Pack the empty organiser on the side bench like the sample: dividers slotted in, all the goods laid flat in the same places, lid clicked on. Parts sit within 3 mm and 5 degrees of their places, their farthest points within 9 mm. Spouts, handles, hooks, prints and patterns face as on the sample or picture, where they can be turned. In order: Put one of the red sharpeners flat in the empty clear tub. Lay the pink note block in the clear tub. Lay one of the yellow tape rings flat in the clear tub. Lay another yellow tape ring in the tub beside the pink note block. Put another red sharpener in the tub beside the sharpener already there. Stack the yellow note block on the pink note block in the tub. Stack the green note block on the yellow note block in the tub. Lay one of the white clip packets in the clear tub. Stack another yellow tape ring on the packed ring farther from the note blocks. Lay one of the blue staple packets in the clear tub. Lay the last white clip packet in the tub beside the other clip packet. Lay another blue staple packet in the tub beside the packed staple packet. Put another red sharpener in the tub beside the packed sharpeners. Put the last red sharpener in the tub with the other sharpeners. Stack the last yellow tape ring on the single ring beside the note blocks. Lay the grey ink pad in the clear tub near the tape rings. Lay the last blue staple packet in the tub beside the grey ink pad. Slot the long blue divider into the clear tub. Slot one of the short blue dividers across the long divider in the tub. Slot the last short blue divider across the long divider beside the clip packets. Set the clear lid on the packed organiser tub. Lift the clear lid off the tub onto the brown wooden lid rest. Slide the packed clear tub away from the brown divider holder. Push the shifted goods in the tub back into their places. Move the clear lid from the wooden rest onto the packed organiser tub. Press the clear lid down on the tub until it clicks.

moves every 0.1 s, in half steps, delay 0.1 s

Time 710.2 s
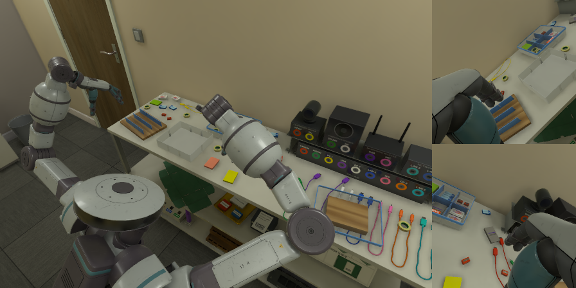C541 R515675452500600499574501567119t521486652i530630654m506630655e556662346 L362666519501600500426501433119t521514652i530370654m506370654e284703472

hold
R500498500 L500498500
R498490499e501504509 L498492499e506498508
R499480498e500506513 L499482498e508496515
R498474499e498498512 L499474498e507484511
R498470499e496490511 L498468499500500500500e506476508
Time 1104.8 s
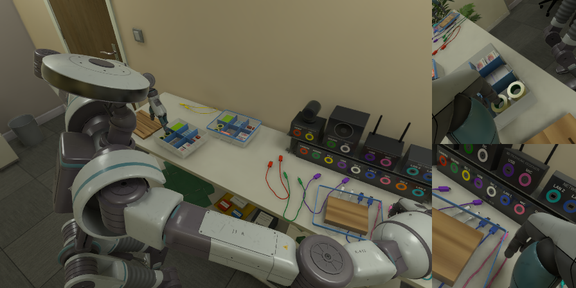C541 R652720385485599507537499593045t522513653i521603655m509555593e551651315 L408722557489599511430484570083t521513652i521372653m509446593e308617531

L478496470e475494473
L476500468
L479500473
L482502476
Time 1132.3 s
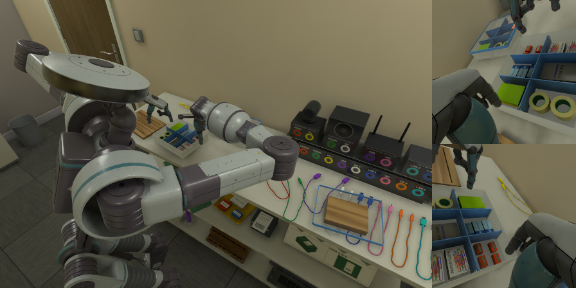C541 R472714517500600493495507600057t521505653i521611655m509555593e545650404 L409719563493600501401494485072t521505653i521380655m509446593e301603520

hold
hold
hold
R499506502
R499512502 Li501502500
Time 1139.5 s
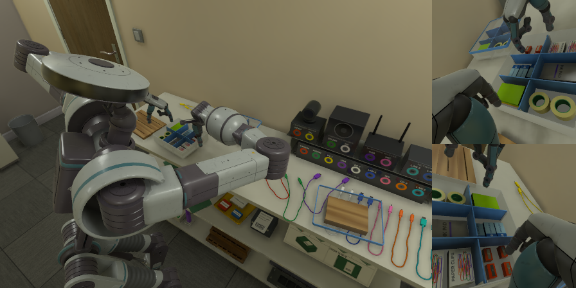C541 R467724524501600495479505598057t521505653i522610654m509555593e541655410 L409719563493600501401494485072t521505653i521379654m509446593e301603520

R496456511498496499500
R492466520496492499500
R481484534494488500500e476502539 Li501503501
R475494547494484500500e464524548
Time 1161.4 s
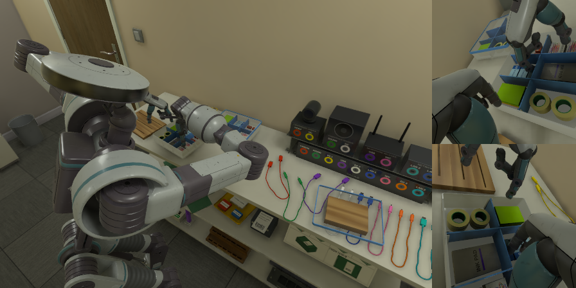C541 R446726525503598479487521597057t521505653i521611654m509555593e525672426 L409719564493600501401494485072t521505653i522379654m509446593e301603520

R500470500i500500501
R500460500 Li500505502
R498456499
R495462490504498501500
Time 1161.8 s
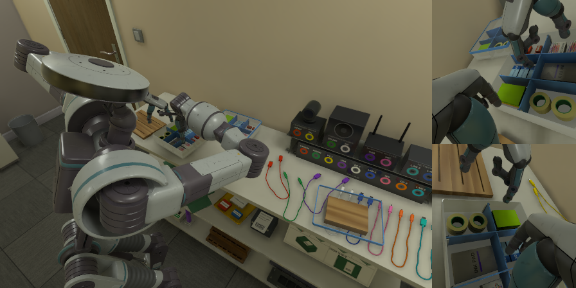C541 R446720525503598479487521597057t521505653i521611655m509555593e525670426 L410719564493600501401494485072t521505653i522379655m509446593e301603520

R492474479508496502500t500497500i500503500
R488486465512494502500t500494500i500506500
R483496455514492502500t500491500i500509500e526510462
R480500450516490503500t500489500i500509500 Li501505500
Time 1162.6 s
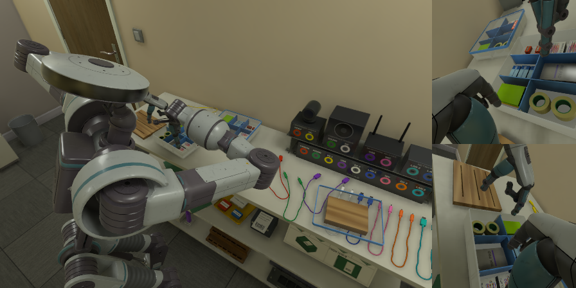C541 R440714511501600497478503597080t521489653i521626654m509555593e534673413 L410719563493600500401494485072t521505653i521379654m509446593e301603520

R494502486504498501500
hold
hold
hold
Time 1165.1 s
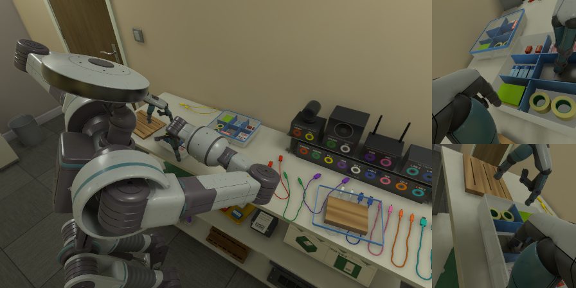C541 R438729507499600501476499597086t521486652i521630653m509555593e533684406 L409719564493600501401494485072t521505653i522379654m509446593e301603520

R495502503
R497502503i501499500
hold
R499502502
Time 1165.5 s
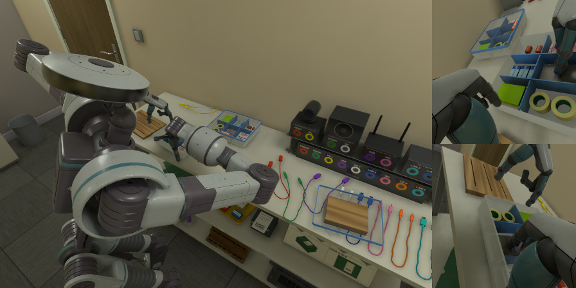C541 R437729508499600501476499597086t521486652i521629653m509555593e532684407 L409719564493600501401494485072t521505653i522379654m509446593e301603520

R499502502
Li501505502
hold
Ri501500500
hold
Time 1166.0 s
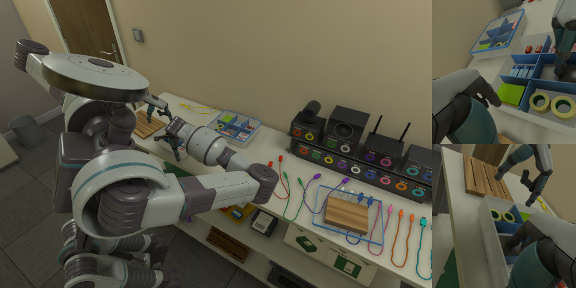C541 R437729508499600501476499597086t521486652i522629652m509555593e532684407 L409719563493600501401494485072t521505653i522379655m509446593e301603520

hold
Ri501498500
Ri501497501
Ri500494502 Li500505500
Ri500491503
Ri500491503
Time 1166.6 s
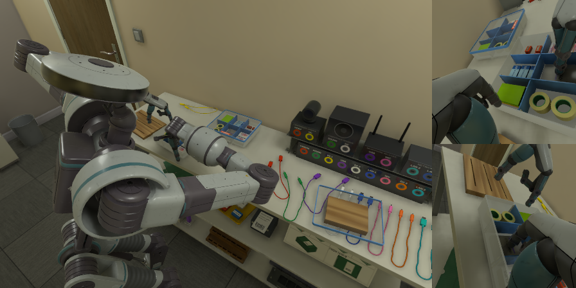C541 R437729508499600501476499597085t521486652i522628653m509555593e532684407 L409719563493600501401494485072t521505653i522380655m509446593e301603520

Ri500492502
Ri500493501
Ri500494501
Ri501494501 Li501505502
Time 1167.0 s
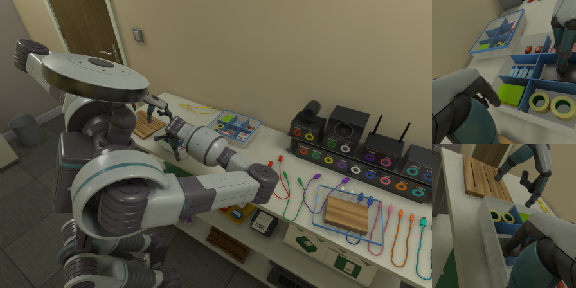C541 R437729508499600502476498597082t521486652i522622654m509555593e532684407 L409719563493600501401493485072t521505653i521379654m509446593e302603520

hold
Ri501494502
R500506500i501493502
hold
hold
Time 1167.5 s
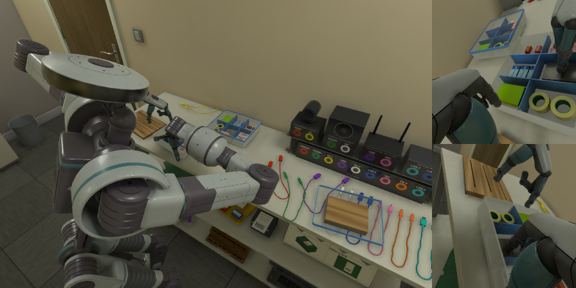C541 R437729508499600502476498597081t521486652i522620655m509555593e532685407 L409719563493600501401494485072t521505653i521380655m509446593e301603520

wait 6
R499506502i500495501 Li502505500
R498506501
hold
R498504499i501496501
R500500500i501497501
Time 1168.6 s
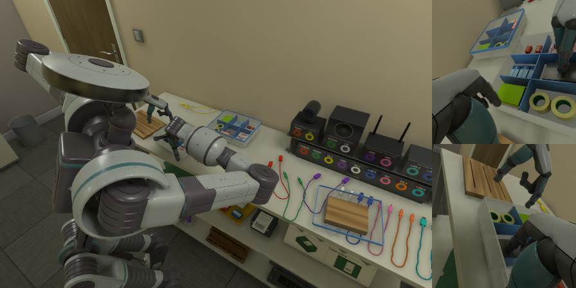C541 R437729508499600502476498597081t521486651i521619655m509555593e532685407 L409719564493600501401493485072t521505653i522379654m509446593e302603520

R500486500 Li501505502
R499470502i501498500
R499458502i500506498e508468515
R499452502i499512497
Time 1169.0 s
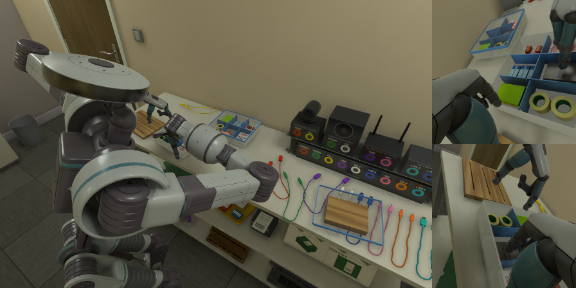C541 R437725508499600501476499597079t521486651i523616656m509555593e532683408 L409719563493600501401494485072t521505653i522379655m509446593e301603520

R501450504i499512497
R504458507498498499500t500508502i499497500
R516472524496498499500t500511502i500488501
R524488537494498498500t500513501i500486501
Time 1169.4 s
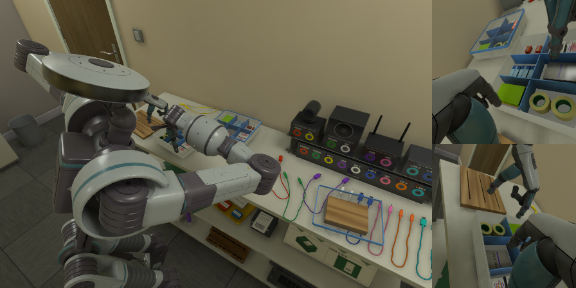C541 R438715509500600500475500597079t521489652i521623654m509555593e534676411 L409719563493600501401494485072t521505653i522379655m509446593e301603520

R530498545494498498500t500512500i500494500
R533500548494496498500t500509500i500496500
R533502548494496498500t500504500i500497500e497476518
R532502545494498498500t500502500
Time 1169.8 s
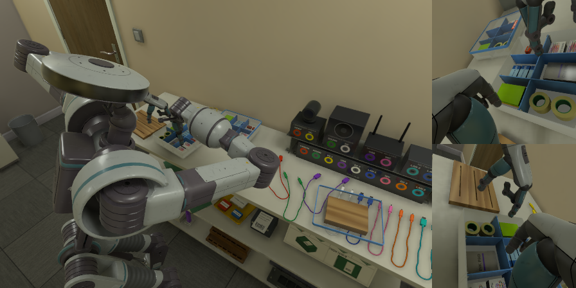C541 R444714518501600496473504596060t521504653i522613655m509555593e533672415 L409719563493600501401494485072t521505653i522379655m509446593e301603520

R532500545494498498500t500507500i500494500m500499498
R531500547492496498500t500501500i499500500m500499500 Li500505501
R531500547492496498500i500501500
R532502545494498498500m500500501
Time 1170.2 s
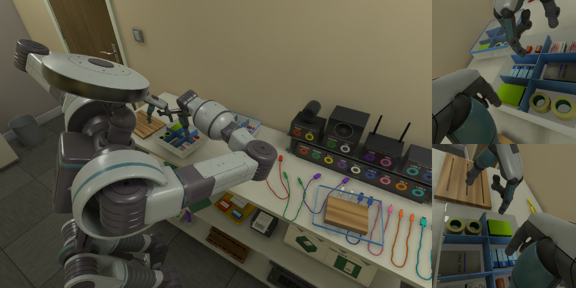C541 R451714528503599490471510595054t522507653i521609655m509554592e531667420 L409719563493600501401493485072t521505653i521379655m509446593e301603520

R527502540496498499500
R523500534496498499500 Li501505501
R518500524
R510502516
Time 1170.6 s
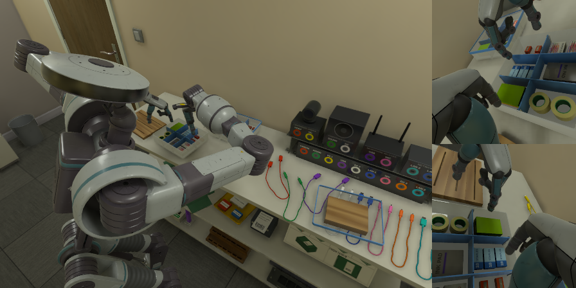C541 R457714536504599486469514594056t522505653i522611655m509554593e529665424 L409719563493600501401493485072t521505653i521380655m509446593e301603520

R504502507501500498500
hold
hold
hold
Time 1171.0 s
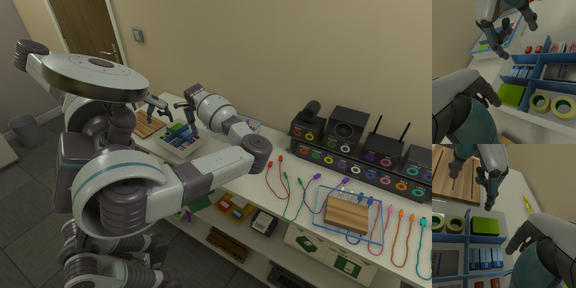C541 R458714537505599487469514594056t522505653i522611655m509554593e528665426 L409719563493600501401494485072t521505653i521380655m509446593e301603520

hold
R499502498t500498500i500502500e505494497
R494502492t500495500i500505500
R488500484502502501500t500492500i500508500 Li501504501
R482500476504504501500t500490500i500509500
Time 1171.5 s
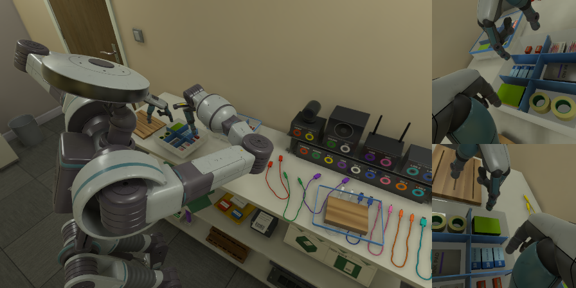C541 R457714535505599487469514594061t522502653i522614655m509554593e529664425 L409719563493600501401494485072t521505653i521380655m509446593e301603520

R477500466503504503500t500489500i500510500
R473500460503504503500t500489498i500510498
R471500460504506501500i500507498
R471502460504506501500t500496499
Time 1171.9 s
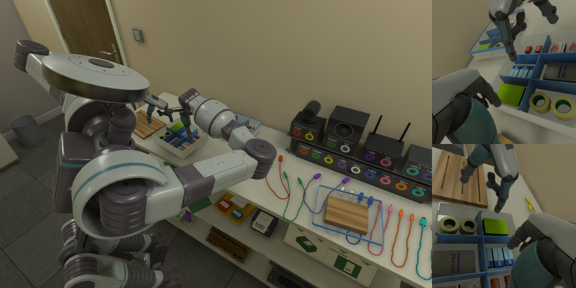C541 R452714528503599490473510596081t521489652i522627653m509554593e531667421 L409719563493600501401494485072t521505653i521379655m509446593e301603520

R471502460506504502500e510508480
R473502458506504502500
R473500458504506501500
R471502460504506501500
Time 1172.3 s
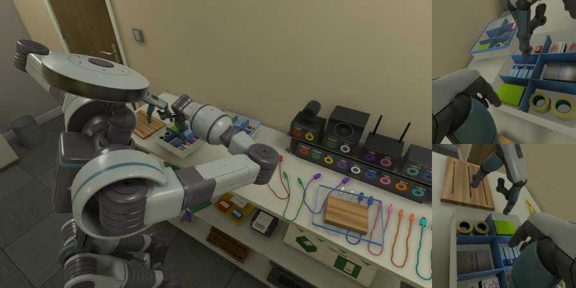C541 R445714519501600494476506597085t521486652i521629652m509554593e533669417 L409719563493600501401494485072t521505653i521379655m509446593e301603520

R471502460504506501500
R473502460504504501500
R475502465504504501500
R479500473
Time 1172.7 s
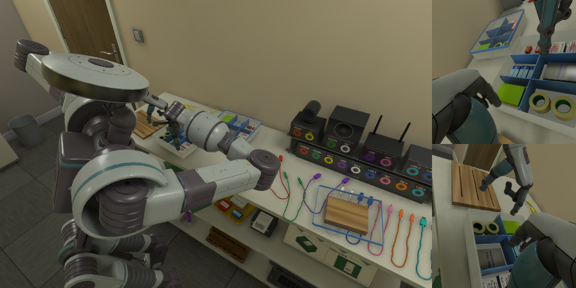C541 R439714510500600498480502598085t521486652i521629652m509554593e534673413 L409719563493600500401494485072t521505653i521379655m509446593e301603520

R485500481502502501500e501502498
R491502489
hold
R500502500
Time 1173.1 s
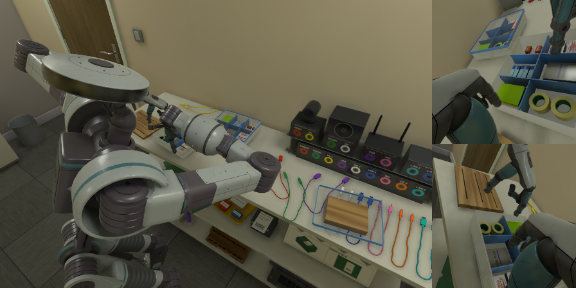C541 R436714506500600500482500598085t521486652i521629652m509554593e534675412 L409719563493600501401494485072t521505653i521379655m509446593e301603520

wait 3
R499504502
R499510502
R499520502
R500530500500502500500
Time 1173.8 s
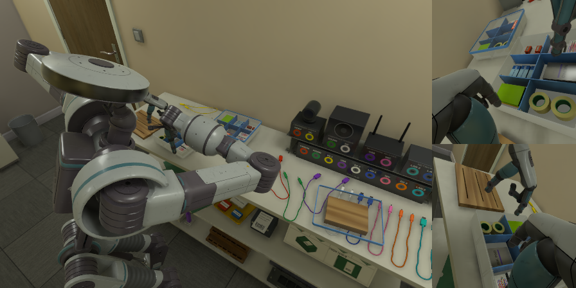C541 R436715506500600500482500598085t521486652i521629652m509554593e534675412 L409719563493600501401494485072t521505653i521379655m509446593e301603520

R500538500
R499542502
R499540502
R498536499e498514493
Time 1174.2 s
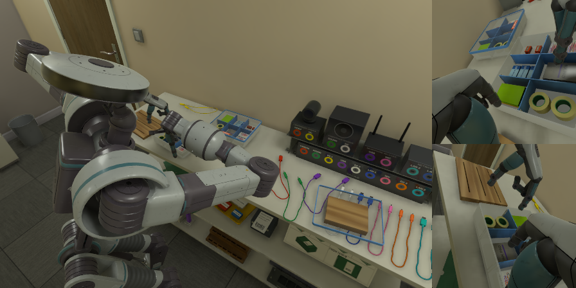C541 R436723506500600499483501598085t521486652i521629652m509554593e533680411 L409719563493600501401494485072t521505653i521379655m509446593e301603520

R498528499
R499518502
R501510502
hold
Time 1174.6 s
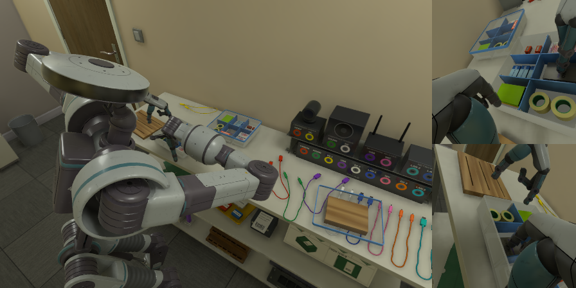C541 R436729506500600500482500598085t521486652i521629652m509554593e532683409 L409719563493600501401494485072t521505653i521379655m509446593e301603520

hold
R499502502
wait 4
R499502504
R498502506
R498502508i501498500
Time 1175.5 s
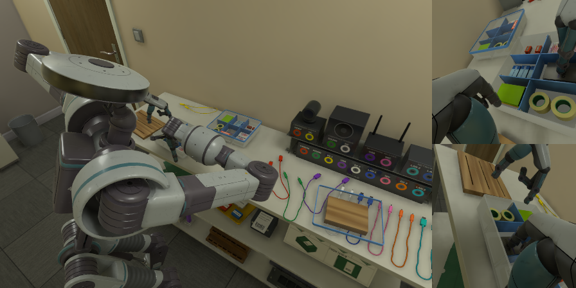C541 R436729506500600500482500598085t521486652i521629652m509554593e532683409 L409719563493600501401494485072t521505653i521379655m509446593e301603520

R500502508i501497501
R500502508i501496501
R498502508i500495502
R498504508i500494502
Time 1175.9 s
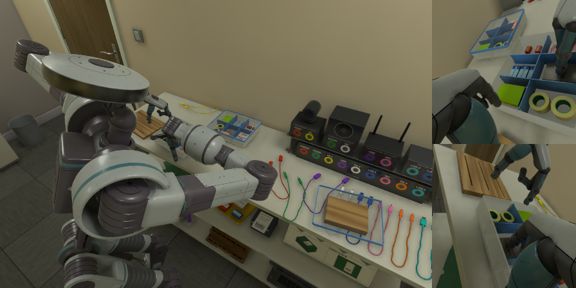C541 R436729508500600500483500598083t521486652i522626653m509554593e531683410 L409719563493600501401493485072t521505653i521379655m509446593e301603520

R498504506i500495502
R501506504i501495501
R501506504
R499504502
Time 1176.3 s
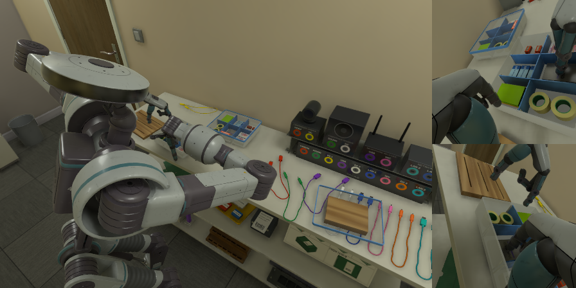C541 R435729509500600501483499598081t521486652i521621655m509554593e531683411 L409719563493600501401493485072t521505653i521379655m509446593e301603520

R500498500i501497501 Li501505501
R500486500
R499470502
R499456502i499507499
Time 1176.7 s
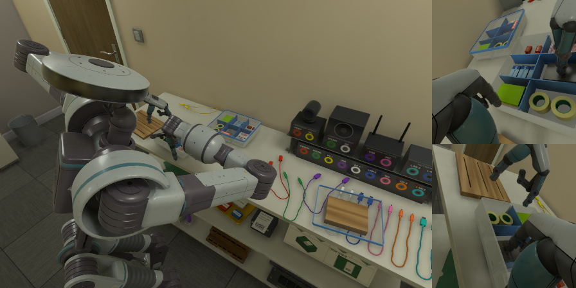C541 R435728509500600500483500598079t521486652i523619655m509554593e531683411 L409719563493600501401494485072t521505653i521380655m509446593e301603520

R500452500i499510497e506466514
R499456502i499510497
R499464502
R499476502 Li501504501
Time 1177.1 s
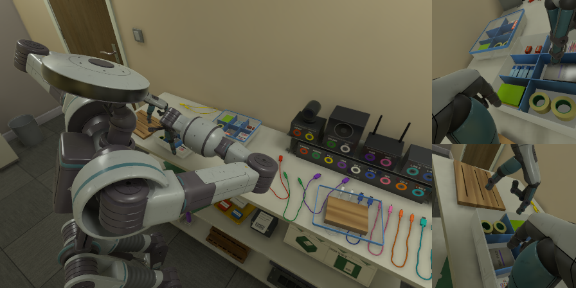C541 R435718509500600500482500598084t521486652i522627653m509554593e532677414 L409719563493600501401494485072t521505653i521380655m509446593e301603520

R501486502
R502494501
hold
hold
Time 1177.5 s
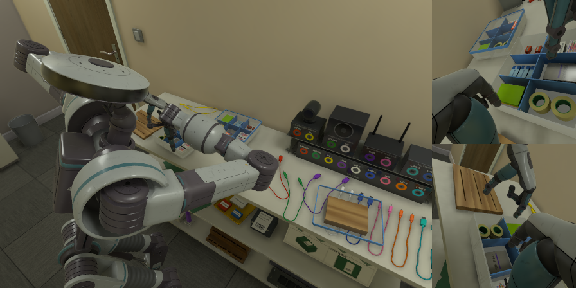C541 R435714509500600500482500598085t521486652i522629653m509554593e532675415 L409719563493600501401494485072t521505653i521379655m509446593e301603520

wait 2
R499504502
R500510500
R501518498
R501526496
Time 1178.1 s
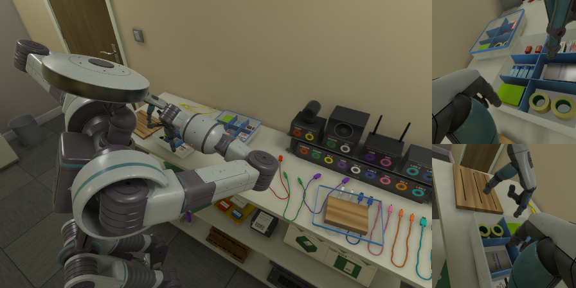C541 R435715509500600500482500598085t521486652i522629653m509554593e532675414 L409719563493600501401494485072t521505653i521379655m509446593e301603520

R500534494
R500538492
R500540492e500516487
R502538494
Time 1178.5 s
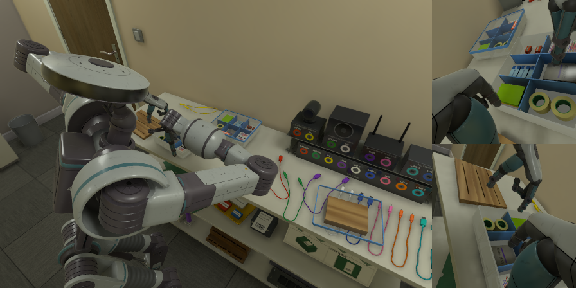C541 R435722507500600500482500598085t521486652i522629653m509554593e532680412 L409719563493600501401494485072t521505653i521379655m509446593e301603520

R501530496
R501522498
R502514501
R501510502
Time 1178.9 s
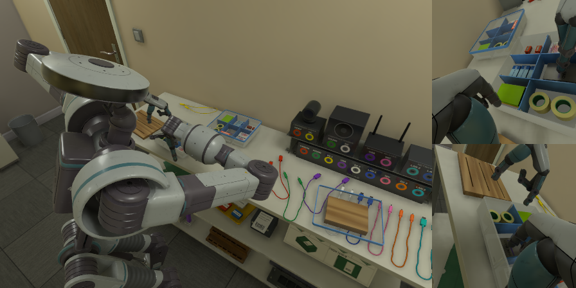C541 R436728506500600500482500598085t521486652i522629653m509554593e532683410 L409719563493600501401494485072t521505653i521379655m509446593e301603520

R499508502
R499506502
hold
hold
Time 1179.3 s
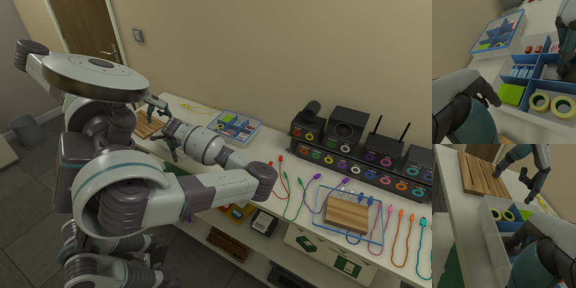C541 R436729506500600500482500598085t521486652i521629652m509554593e532683409 L409719563493600501401493485072t521505653i521379655m509446593e301603520

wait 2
R499504504
R498504506
R500504506i501500500
R500504508 Li501505501
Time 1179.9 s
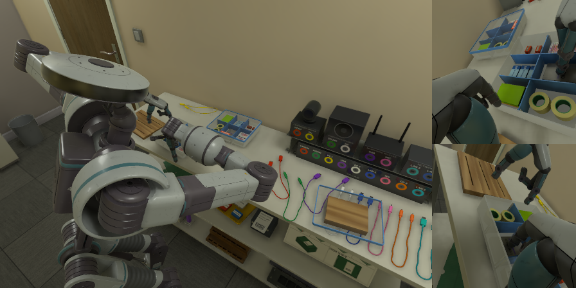C541 R436729507500600500482500598085t521486652i521629652m509554593e531684409 L409719563493600501401493485072t521505653i521379655m509446593e301603520

R500502508i501499500
R500504508i500497501
R500504508i500496501
R498504506i500495502
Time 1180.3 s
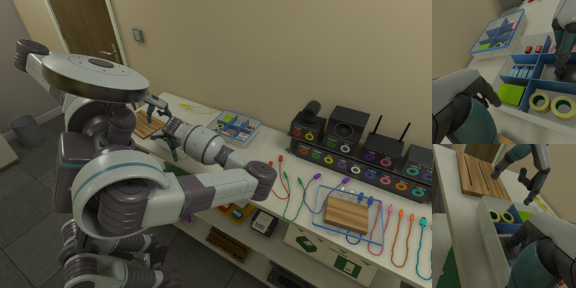C541 R436729508500600501482499598084t521486652i522628653m509554593e531684410 L409719563493600501401493485072t521505653i521379655m509446593e302603520

Ri500495501
Ri501495501
R501506502i501494501
Ri501493502
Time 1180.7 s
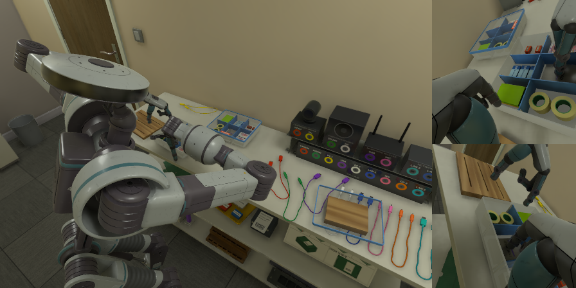C541 R435729509500600501482499598082t521486652i522625653m509554593e531684410 L409719563493600501401494485072t521505653i521379655m509446593e301603520

Ri501491503
R500506500i501490503
Ri501492502
hold
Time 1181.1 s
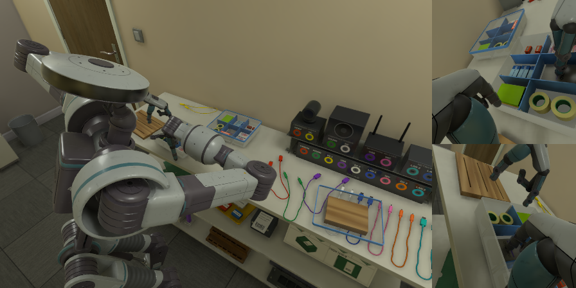C541 R435729509500600501482499598081t521486652i522622655m509554593e531684410 L409719563493600501401494485072t521505653i521379655m509446593e301603520

hold
hold
hold
Ri500494501
hold
hold
hold
hold
Ri501493502
hold
hold
hold
hold
Ri501494501
hold
Ri501495501
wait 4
Li501504502
R500506500
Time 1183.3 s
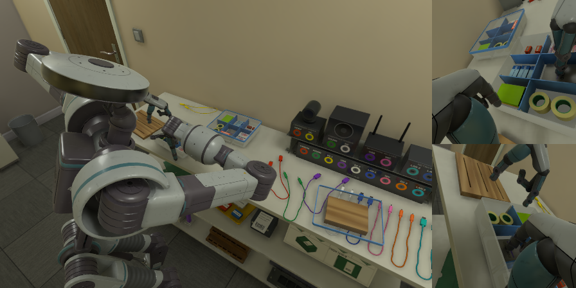C541 R435729509500600501483499598081t521486652i522622655m509554593e531684410 L409719563493600501401493485072t521505653i521379655m509446593e301603520

R500504500
hold
R501502498 Li501503500
R501500498 Li500502500
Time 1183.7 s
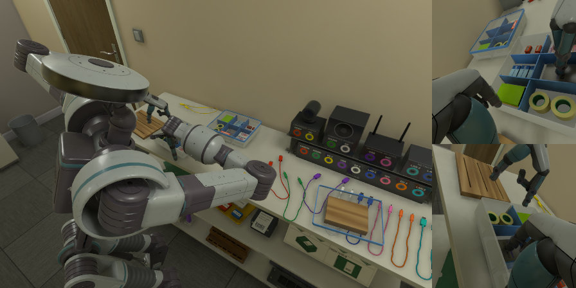C541 R435729509500600501483499598080t521486652i522621655m509554593e531684411 L409719563493600500401493485071t521505653i521380656m509446593e301603520

R500500500 Li501503499
R499500502i500498500
R499498502
hold
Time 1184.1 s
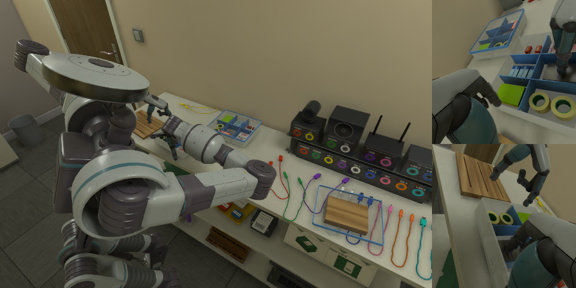C541 R435728509500600500483500598079t521486652i523618656m509554593e531683411 L409719563493600500401493485072t521505653i521379654m509446593e301603520

R502498501i499502500
Ri499509498
Ri499511498
R499500502 Li500504502
